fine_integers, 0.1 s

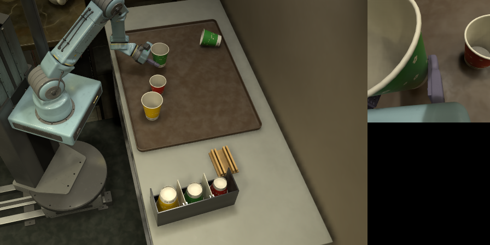R 402 356 910, 91 3 -41, 3 -100 0, 60. Base. Camera 831 -904 2335, -12 56 -82, 96 29 5
40173,35571,91044,-26245,-390,-16945,5974,0,0,0

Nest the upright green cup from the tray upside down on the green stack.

40994,34620,97346,-26200,-317,-16884,5940,7,7,2
